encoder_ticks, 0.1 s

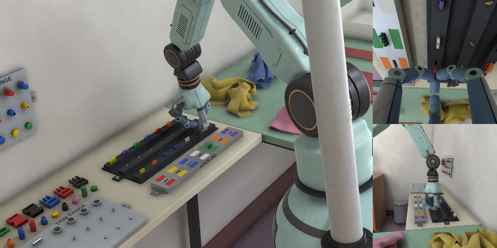R joints 38 45 96 -13 29 18, 381 -385 36, -5 -20 -98, 72 -69 11, 2, tips 0 -9 133, 9 6 133, -6 4 132. Torso joints 277. Base. Camera -176 1067 855, 34 -82 -46, -94 -34 -7
2483,2555,3141,1902,2375,2247,2,0,-9,133,9,6,133,-6,4,132,277,0,0,2048

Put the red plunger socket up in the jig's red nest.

2457,2531,3182,1886,2363,2288,0,0,-8,132,8,4,132,-6,3,132,277,0,0,2048
